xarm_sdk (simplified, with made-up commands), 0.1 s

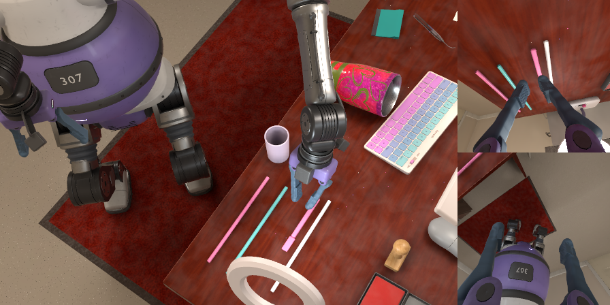R 444 14 301, 0 0 -100, 0 -100 0, 100. L 556 465 61, 24 -24 -94, 71 70 0, 18. Camera 1028 349 1073, -53 -2 -85, 18 98 -13
right.set_servo_cartesian([444.5, 14.1, 300.7, -180.0, 0.1, 0.0])
right.set_gripper_position(850)
left.set_servo_cartesian([556.1, 465.1, 60.8, 179.8, 19.8, 134.7])
left.set_gripper_position(150)

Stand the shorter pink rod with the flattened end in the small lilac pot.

right.set_servo_cartesian([444.6, 14.2, 300.7, -180.0, 0.1, 0.0])
left.set_servo_cartesian([548.8, 485.8, 57.8, 179.8, 19.8, 134.8])
